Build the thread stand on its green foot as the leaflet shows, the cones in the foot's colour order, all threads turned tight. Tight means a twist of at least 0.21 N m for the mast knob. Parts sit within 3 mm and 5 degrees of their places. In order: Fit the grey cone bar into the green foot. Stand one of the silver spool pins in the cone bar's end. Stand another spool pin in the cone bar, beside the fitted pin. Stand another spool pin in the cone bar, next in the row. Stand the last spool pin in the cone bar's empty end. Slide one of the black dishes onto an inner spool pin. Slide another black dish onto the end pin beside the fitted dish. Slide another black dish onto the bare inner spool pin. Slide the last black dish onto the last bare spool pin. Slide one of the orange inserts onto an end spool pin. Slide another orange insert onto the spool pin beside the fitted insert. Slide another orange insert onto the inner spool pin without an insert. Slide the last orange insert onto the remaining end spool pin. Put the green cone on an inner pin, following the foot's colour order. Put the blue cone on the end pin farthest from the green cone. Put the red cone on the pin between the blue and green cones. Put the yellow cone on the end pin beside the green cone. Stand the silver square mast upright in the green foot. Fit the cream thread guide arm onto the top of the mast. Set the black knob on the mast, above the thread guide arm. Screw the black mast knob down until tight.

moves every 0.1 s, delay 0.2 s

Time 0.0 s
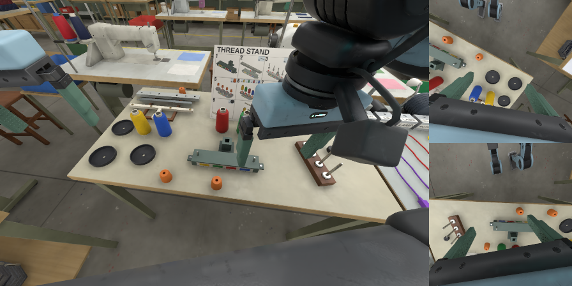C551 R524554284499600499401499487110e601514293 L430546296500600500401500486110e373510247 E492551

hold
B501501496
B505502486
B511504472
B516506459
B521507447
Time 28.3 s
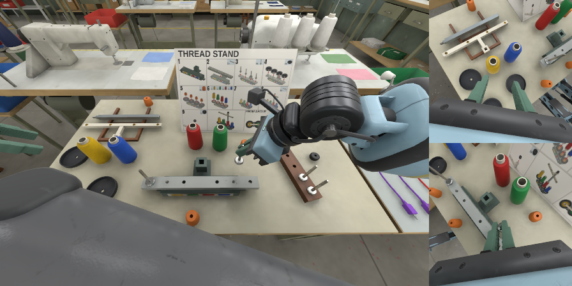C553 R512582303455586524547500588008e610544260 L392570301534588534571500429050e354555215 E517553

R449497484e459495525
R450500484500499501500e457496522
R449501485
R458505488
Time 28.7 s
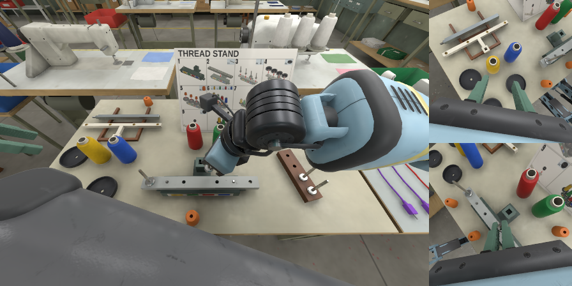C553 R490581296455587522546501589008e594541271 L392570301534588534571500429050e354555215 E517553

R472509491
R486508495500500500500
R496504499
R500501500
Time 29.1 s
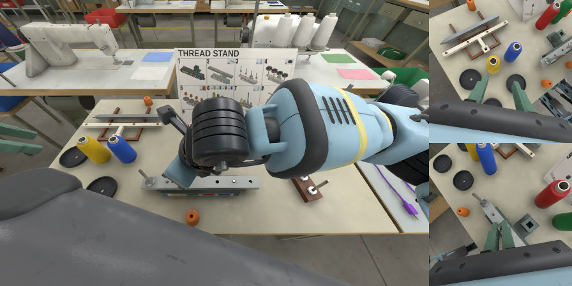C553 R474584291455586522546501589008e578541278 L392570301534588534571500429050e354555215 E517553

hold
hold
R500502499
R500505499
R500509499
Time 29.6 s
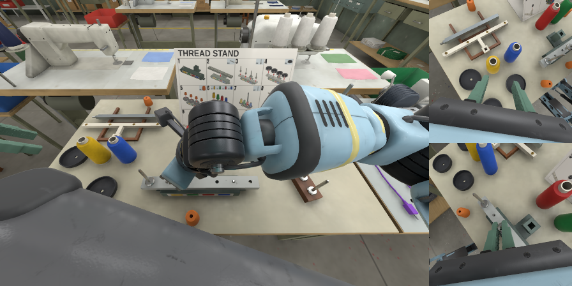C553 R473584291455586522546501589008e576541278 L392570301534588534571500429050e354555215 E517553

R501511500
R501509500
R500506500
R500507500
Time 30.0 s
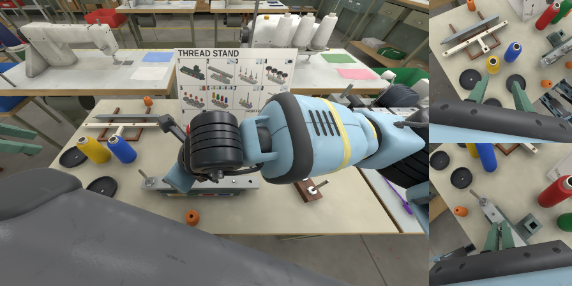C553 R474588291455586522546501589008e576543278 L392570301534588534571500429050e354555215 E517553

R500507500
R500504500
hold
hold
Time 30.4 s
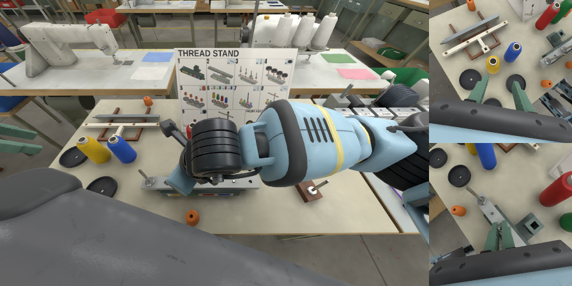C553 R474591291455586522546501589008e577545278 L392570301534588534571500429050e354555215 E517553

R500500500500500499521
hold
hold
hold
R500493500
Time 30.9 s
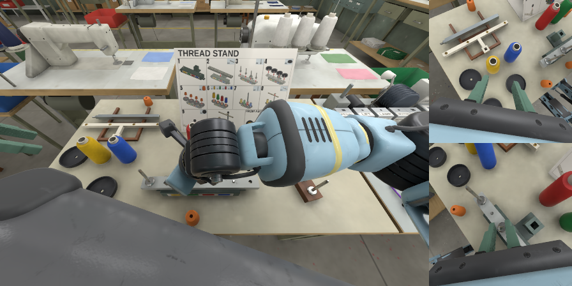C553 R474591291456587522546501589027e576545278 L392570301534588534571500429050e354555215 E517553

R500481500500501500500
R505468500500503500500
R514458501500505500500e511474497
R528459503500506500500e523474492
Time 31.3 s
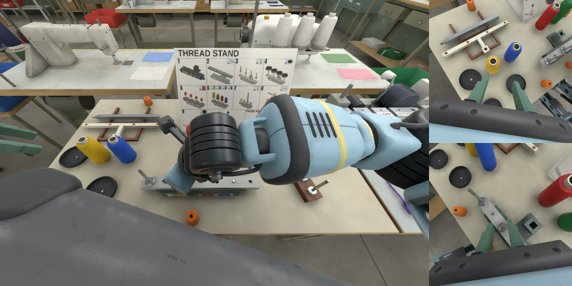C553 R474587291456587523547501589029e576543278 L392570301534588534571500429050e354555215 E517553

R541469503500507500500e537481486
R550483503500508500500
R555494504500509500500
R556502504500510500500
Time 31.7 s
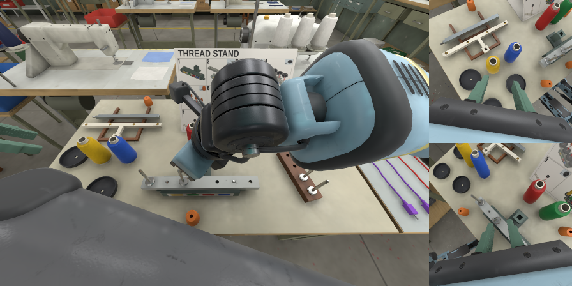C553 R488570292458587527555501583029e591533272 L392570301534588534571500429050e354555215 E517553

R557506504500510500500
R556508504500509499500e545507465
R556509504499509499500e541505462
R556509503499510500500
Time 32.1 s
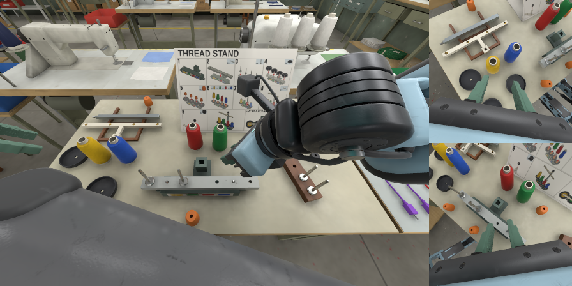C553 R509570294462586533566501575029e607535263 L392570301534588534571500429050e354555215 E517553

R556508503500510500500
R556508504500509499500
R556510504500509499500
R555512504500508500500e522506455
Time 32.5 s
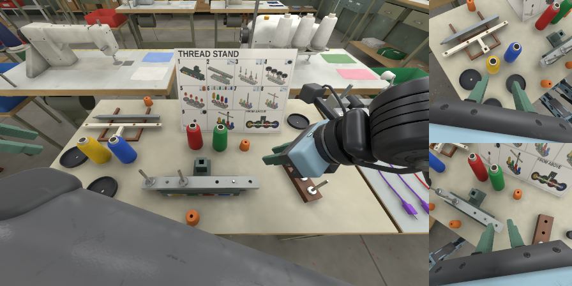C553 R534574295466586537576501565029e624539245 L392570301534588534571500429050e354556215 E517553

R555513504500508500500e518503456
R547515502500507499500
R532516501500504499500
R517513501500502500500
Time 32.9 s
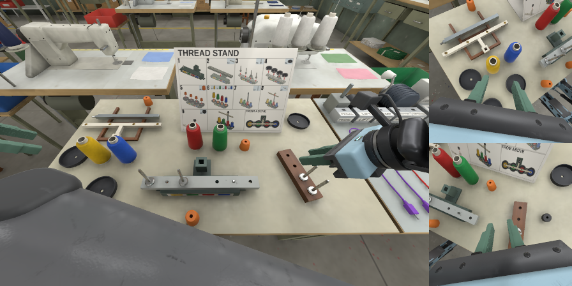C553 R559579297472586541584501555029e634541225 L392570301534588534571500429050e354555215 E517553

R506506501
hold
R500500500
hold
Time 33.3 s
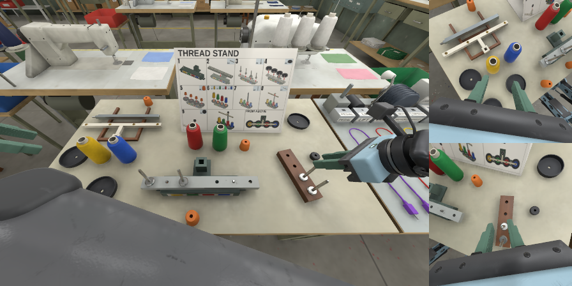C553 R568584298474586543586501551029e636543217 L392570301534588534571500429050e354555215 E517553

R500504500500501500500
R500512501
R500521501
R500529500
R500527500
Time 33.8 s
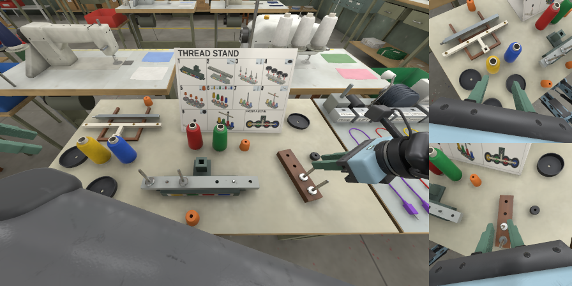C553 R568586298474586543586501551029e636544217 L392570301534588534571500429050e354555215 E517553

R500517500
R500506500
hold
R500500500
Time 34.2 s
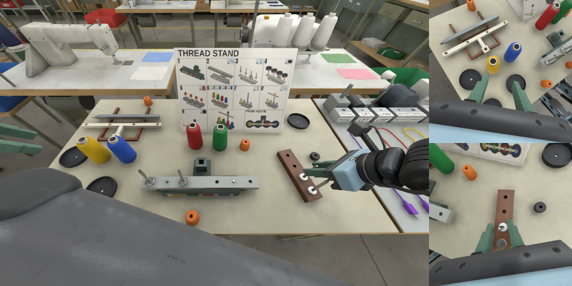C553 R568597298474586543586501551029e635549217 L392570301534588534571500429050e354555215 E517553

hold
hold
R500500500500500500472
hold
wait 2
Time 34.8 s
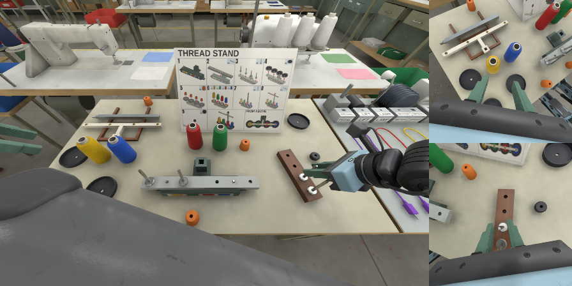C553 R568597298474586543586501551022e635549217 L392570301534588534571500429050e354555215 E517553

hold
hold
R500494500
R500483500
R492476499e499487507
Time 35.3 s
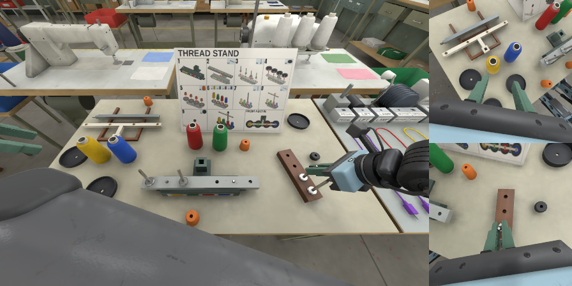C553 R568597298474586543586501551007e635549217 L392570301534588534571500429050e354555215 E517553

R478475498e496489517
R464479498e492494529
R454485497500499500500e486496539
R449489496e481497545
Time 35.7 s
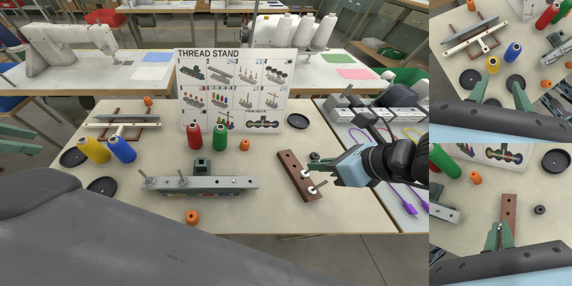C553 R564588298474586543586501551007e635545220 L392570301534588534571500429050e354555215 E517553

R447492496e476497548
R446494496500499501500e472497548
R447494496
R447495495500499500500
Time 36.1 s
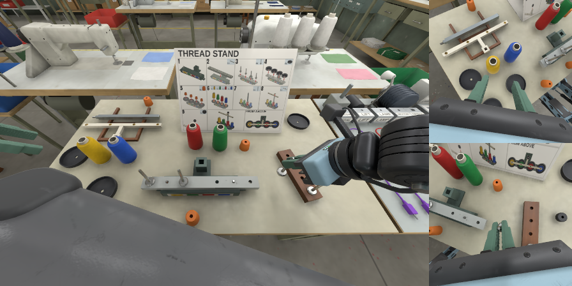C553 R542583296474587542586501551007e627544239 L392570301534588534571500429050e354555215 E517553

R447496495500499500500
R447499496500499501500e456496539
R447501496500499501500
R456504496
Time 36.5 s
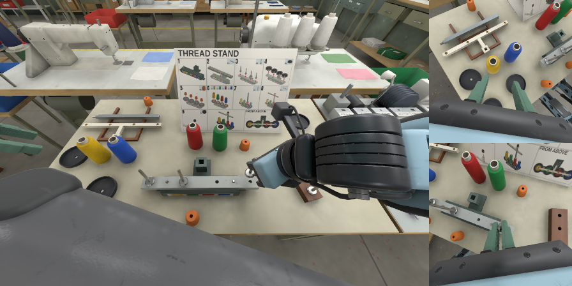C553 R516581293473587542585501553007e605542264 L392570301534588534571500429050e354555215 E517553

R471508497500499500500
R487508499
R496504500
hold
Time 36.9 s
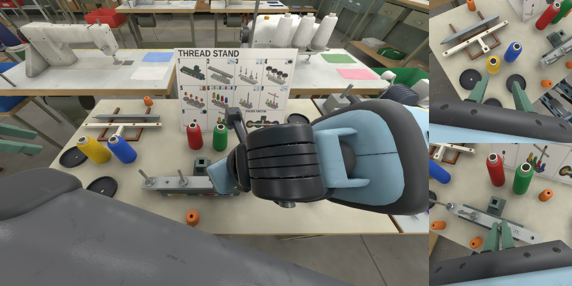C553 R500583292473587541584501554007e593543272 L392570301534588534571500429050e355555215 E517553

hold
R500502499
R500505499
R500508499
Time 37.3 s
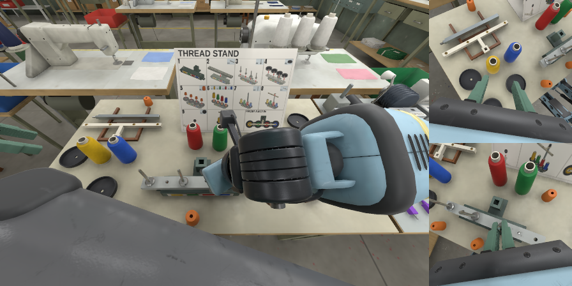C553 R499584292472587541584501554007e592543272 L392570301534588534571500429050e354555215 E517553

R500510499
R500509500
R500507500
R500507500
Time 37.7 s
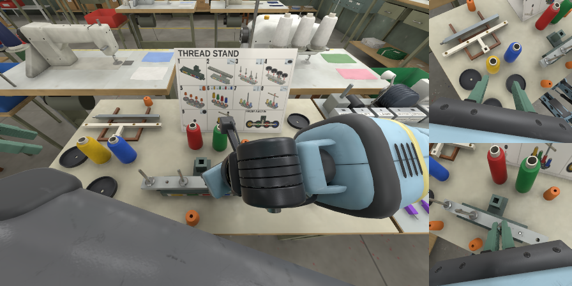C553 R499588291472587541584501554007e592546272 L392570301534588534571500429050e354555215 E517553

R500507500
R500504500
R500501500
hold
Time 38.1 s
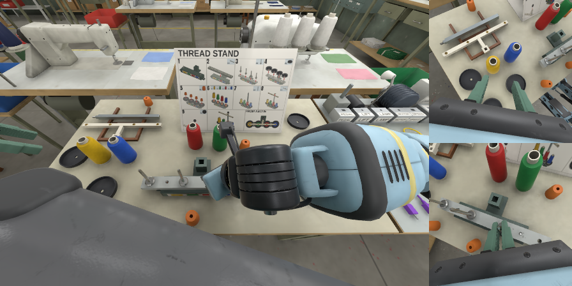C553 R499591291472587541584501554007e592548272 L392570301534588534571500429050e354555215 E517553

hold
R500500500500500500521
hold
hold
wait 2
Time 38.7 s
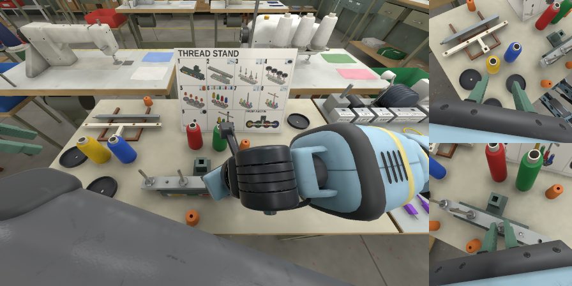C553 R499591291472587541584501554022e592548272 L392570301534588534571500429050e354555215 E517553

hold
R500493500
R500482500
R502468500e499476501
R506455500
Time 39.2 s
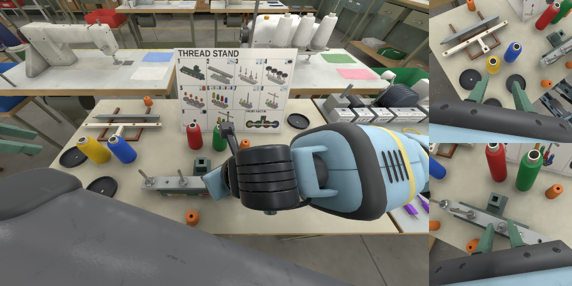C553 R499590291472587541584501554028e592548272 L392570301534588534571500429050e354555215 E517553

R514452500500501500500
R526458500
R538473500
R548491500
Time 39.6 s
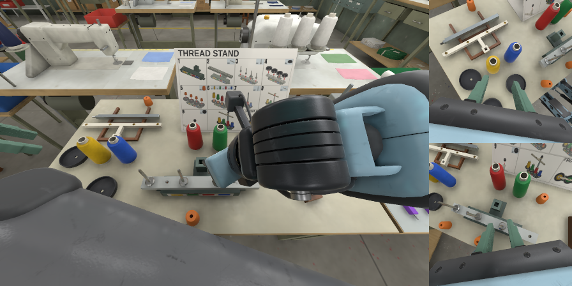C553 R502572291473587542585501553028e594536271 L392570301534588534571500429050e354555215 E517553

R553504499500501499500e548507462
R555509497
R554512495500501500500
R554514495
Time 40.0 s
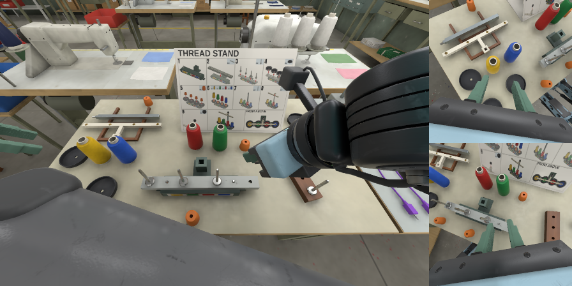C553 R521566292473587542585501553028e612535258 L392570301534588534571500429050e354555215 E517553

R553515495
R553515495
R552517494500501499500e523506441
R551520494e517503442
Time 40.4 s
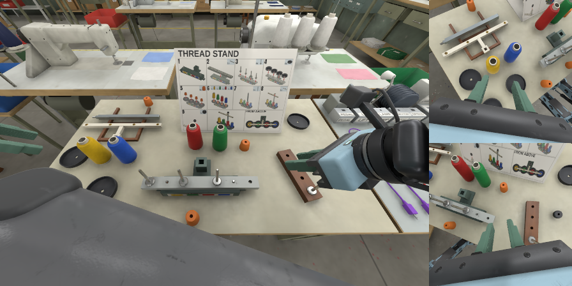C553 R545572290473586542585501552028e629542235 L392570301534588534571500429050e354555215 E517553

R542521495e510503453
R529520497
R515515499
R505506500
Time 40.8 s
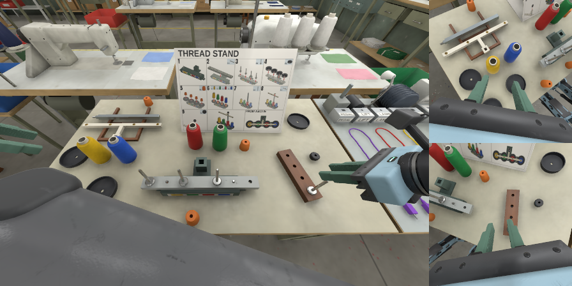C553 R567580288474586543586501551028e637544211 L392570301534588534571500429050e354555215 E517553

R501501500500501500500
hold
hold
R500508501
